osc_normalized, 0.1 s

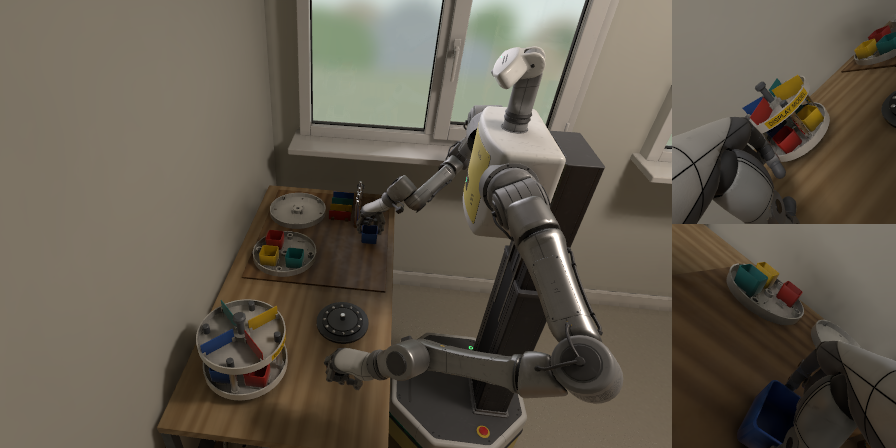R 411 -277 52, 0 0 -100, 100 0 0, 39, tips 12 12 134, 16 87 136, 7 47 80, -11 43 71. L 440 476 151, 20 -5 -98, -94 27 -21, 12, tips 16 -31 122, 18 -72 124, 7 -47 80, -11 -43 71. Base. Camera 394 1145 1129, 9 -80 -59, -99 -12 2

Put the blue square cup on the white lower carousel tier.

[0.000, -0.001, 0.004, 0.000, 0.000, 0.000, 0.56, 0.003, 0.022, -0.003, 0.002, -0.023, -0.006, 0.000, 0.000, -0.006, 0.000, 0.000, 0.000, 0.000, 0.000, 0.000, 0.000, 0.000, 0.000, 0.77, 0.000, 0.000, 0.000, 0.000, 0.000, 0.000, 0.000, 0.000, 0.000, 0.000, 0.000, 0.000, 0.000, 0.000, 0.000]
